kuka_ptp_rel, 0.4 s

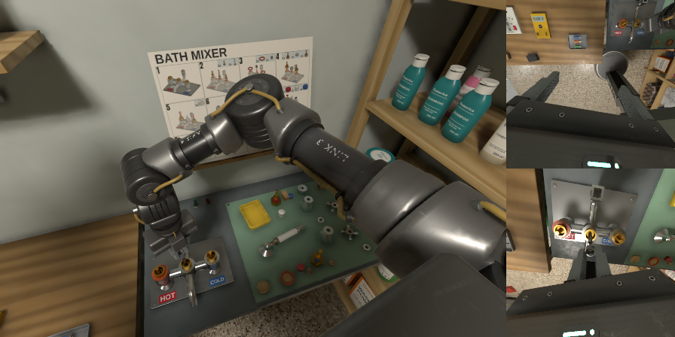R joints 92 -2 -113 89 -67 3 -11, 482 -5 177, 0 -1 -100, 21 -98 1, 17. L joints 152 36 -123 123 -71 45 147, 400 271 531, 0 0 -100, -39 -92 0, 110. Torso joints 929. Base. Head -27 43. Camera 124 -38 766, 65 -33 -69, -46 -89 0

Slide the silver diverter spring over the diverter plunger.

R: PTP_REL {A1 -0.07, A2 -0.08, A3 -0.34, A4 -1.38, A5 0.30, A6 0.53, A7 -0.93}
R: GRIP(10.2)
L: PTP_REL {A1 -0.02, A2 -0.08, A3 0.04, A4 -0.02, A5 0.03, A6 0.01, A7 0.07}
